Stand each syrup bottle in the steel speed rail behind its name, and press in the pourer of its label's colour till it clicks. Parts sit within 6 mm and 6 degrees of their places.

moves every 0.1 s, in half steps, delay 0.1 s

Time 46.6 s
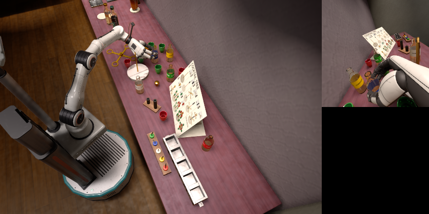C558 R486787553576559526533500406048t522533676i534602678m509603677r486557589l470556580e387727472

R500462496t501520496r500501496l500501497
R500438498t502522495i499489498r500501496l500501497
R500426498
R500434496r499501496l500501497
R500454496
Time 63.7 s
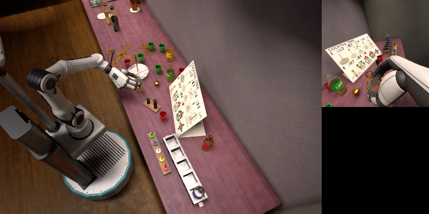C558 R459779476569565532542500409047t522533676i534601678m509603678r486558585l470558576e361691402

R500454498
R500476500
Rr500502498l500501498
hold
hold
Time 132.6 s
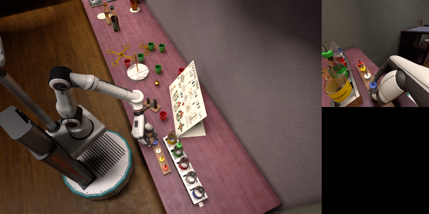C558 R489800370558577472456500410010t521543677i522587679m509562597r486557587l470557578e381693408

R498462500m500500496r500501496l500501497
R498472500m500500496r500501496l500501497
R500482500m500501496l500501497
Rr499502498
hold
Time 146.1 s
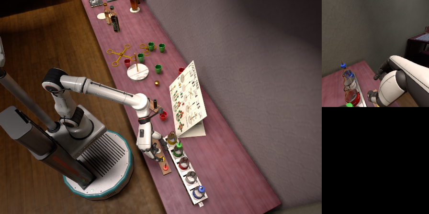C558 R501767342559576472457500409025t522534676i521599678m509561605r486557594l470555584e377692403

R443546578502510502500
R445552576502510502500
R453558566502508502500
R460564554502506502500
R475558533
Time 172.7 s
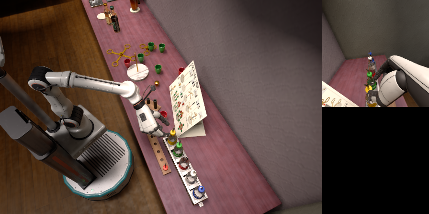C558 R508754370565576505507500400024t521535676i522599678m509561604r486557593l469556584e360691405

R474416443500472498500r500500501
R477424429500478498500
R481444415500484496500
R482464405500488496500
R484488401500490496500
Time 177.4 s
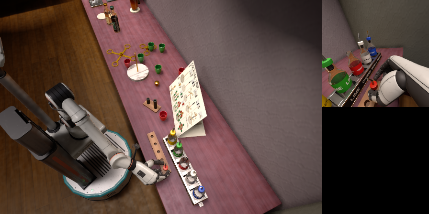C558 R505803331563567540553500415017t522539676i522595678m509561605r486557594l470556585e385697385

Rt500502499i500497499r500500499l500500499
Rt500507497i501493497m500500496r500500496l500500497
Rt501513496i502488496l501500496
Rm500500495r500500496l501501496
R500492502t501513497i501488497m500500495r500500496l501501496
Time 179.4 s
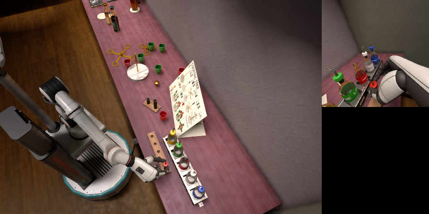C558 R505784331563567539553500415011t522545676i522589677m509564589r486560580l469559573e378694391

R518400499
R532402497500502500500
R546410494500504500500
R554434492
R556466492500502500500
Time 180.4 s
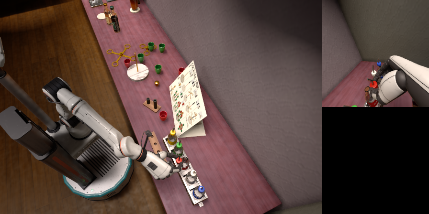C558 R522760327564567537550500413011t522545676i522589677m509564589r486560580l469559573e381694391

hold
hold
R512500510
R527500517
R537502523
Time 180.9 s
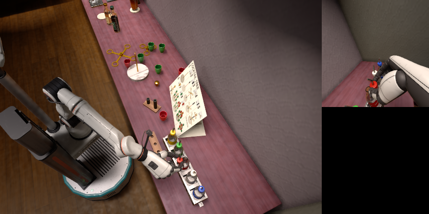C558 R524760329564567537550500413011t522545676i522589677m509564589r486560580l469559573e381694391

R537504525
R527510519
R514514509
R504516504
R500514502
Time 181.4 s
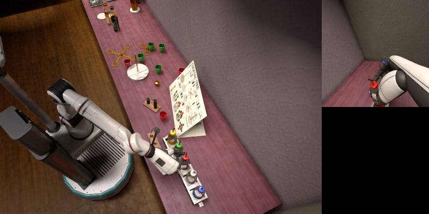C558 R531764333564567537550500413011t522545676i522589677m509564589r486560580l469559573e386696390

R498506502
hold
hold
R498508502t501517495i502485495
R498518502t502526492i504476492m500499501
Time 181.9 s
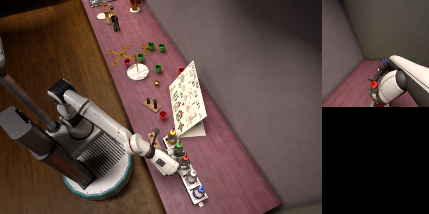C558 R531765333564567537550500413011t522545676i522589677m509564589r486560580l469559573e387696389

R500522502t503528491i505474491
R500520500i505473491r499501499
R498526500i504473490m500501499
R498532502
R498540504
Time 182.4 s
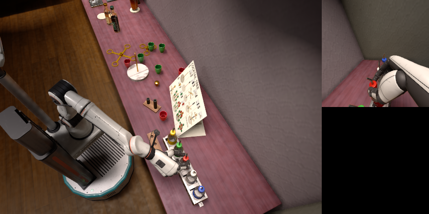C558 R531768332565566537550499413009t525545676i523588677m509564589r486561580l469559573e388696389

R498546504
R500546504
R500542504
R500532504
R500520506
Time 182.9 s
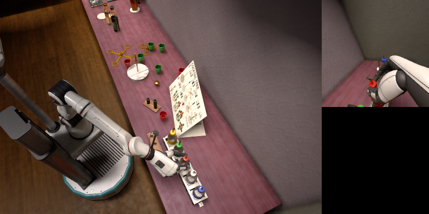C558 R531769332566565537550498413010t528545676i523587677m510564589r485561580l469559573e388696388

R500504506
R500490504
R500480504
R498474502
R498478502
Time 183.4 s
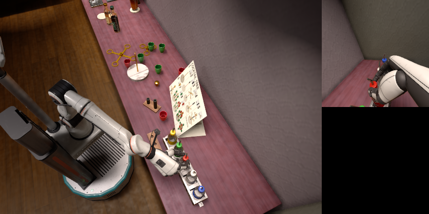C558 R532767333564567537550500413010t523545676i522588677m510564589r485561580l469559573e387696389

Rt503528490
hold
hold
hold
hold
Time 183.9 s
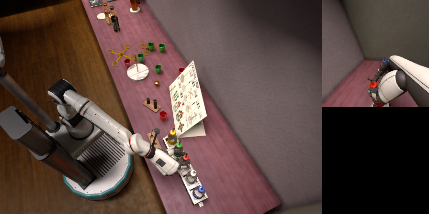C558 R532765333564567537550500413010t523545676i522588677m510564589r485561580l469559573e387696389

hold
hold
hold
hold
Rt504528490
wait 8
R498504500
R498510500t505528490
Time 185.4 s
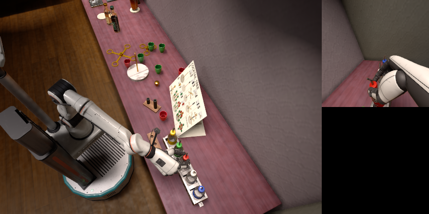C558 R532765333564567537550500413010t524545676i522588677m510564589r485561580l469559573e387696389

R498514502
R498514502t503522493i503481494
R498510502t501507498i501493498
Rt500499500i500501500
Rt500499500i500501500
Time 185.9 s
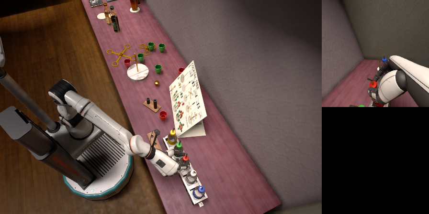C558 R532768333565567537550500413011t524544676i522588677m510564589r485561580l469559573e387696389

Rt500499500i500502500
Rt500499500i500502500
Rt500498500i500502500
hold
R498496500t500497500i500502500m500499502r500499501l500499501
R490486498t499495500i500504500m500499508r500500505l501497504
R482476493t498496500i500504501m500497511r500498505l501497508
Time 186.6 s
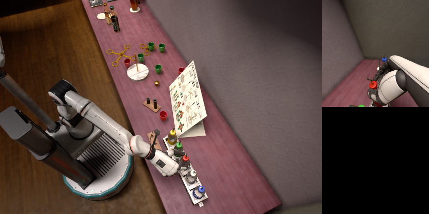C558 R531768333564567537550500413017t524540677i522592677m510564589r486560580l469559573e387696389

R469460485t498497500i500503501m500497507r501498509l500499506
R459446480t498497500i499504500m499498506r500498507l501500503
R453434478t499492500i499508500m499500503r500499507l501500502
R453428478t499491500i499510500m500500503r500500503l501500502
R455430478i500507500m500501503r500500502l500500502
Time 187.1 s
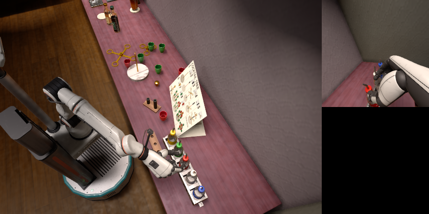C558 R523757328565567537550500413026t522533677i521600678m509560602r486557591l470556581e381694391

R461440482l500500503
R471452485m500501502
R480468493
R490484496l501499501
hold
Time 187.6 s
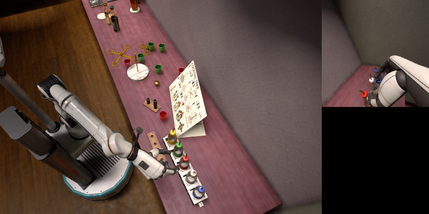C558 R514742323565567537550500413037t521526677i521607678m509561605r486557593l469556584e375693394

R500500502
hold
hold
hold
hold
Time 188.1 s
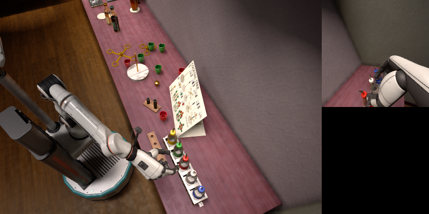C558 R514742323564567537550500413037t521526677i521607678m509562605r486557593l470555585e375693394

hold
hold
hold
hold
hold
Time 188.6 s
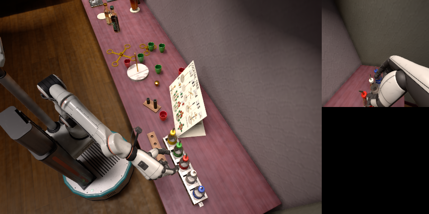C558 R514742323564567537550500413037t521526677i521607678m509562605r486557593l470555585e375693394

done
